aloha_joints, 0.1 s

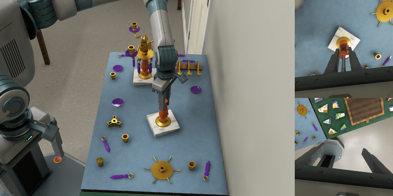R joints 110 47 -88 122 -70 96 -103, 478 -211 1180, 0 0 -100, 0 -100 0, 128. L joints 97 63 -123 113 82 -64 50, 512 393 884, 1 0 -100, -3 -100 0, 28. Torso joints 767. Base. Camera 893 -414 1821, -35 61 -71, 87 50 0
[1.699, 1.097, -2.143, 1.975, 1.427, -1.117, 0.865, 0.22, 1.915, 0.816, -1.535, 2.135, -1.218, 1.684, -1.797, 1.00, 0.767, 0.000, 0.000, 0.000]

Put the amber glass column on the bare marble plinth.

[1.699, 1.098, -2.143, 1.977, 1.427, -1.117, 0.866, 0.35, 1.915, 0.816, -1.534, 2.135, -1.217, 1.684, -1.798, 1.00, 0.767, 0.000, 0.000, 0.000]
